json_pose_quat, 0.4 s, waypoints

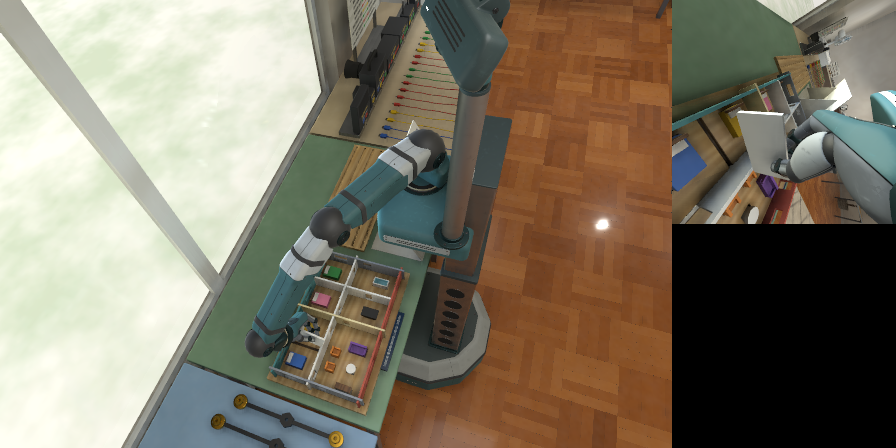R 271 453 922, -42 -1 -91, 7 -100 -2, 0, tips 15 39 124, 21 55 126, 5 55 125. Base. Camera -114 826 2203, 29 -50 -82, -93 -34 -12
{"arm": {"position": [0.271, 0.453, 0.922], "rotation": [0.003, -0.975, -0.036, 0.218], "gripper": 0.000, "thumb": [0.015, 0.039, 0.124], "index": [0.021, 0.055, 0.126], "middle": [0.005, 0.055, 0.125]}, "base": [0.000, 0.000, 0.000]}

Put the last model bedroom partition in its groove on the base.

{"arm": {"position": [0.261, 0.455, 0.914], "rotation": [-0.001, -0.975, -0.037, 0.217], "thumb": [0.018, 0.062, 0.114], "index": [0.020, 0.041, 0.120], "middle": [0.004, 0.047, 0.121]}}
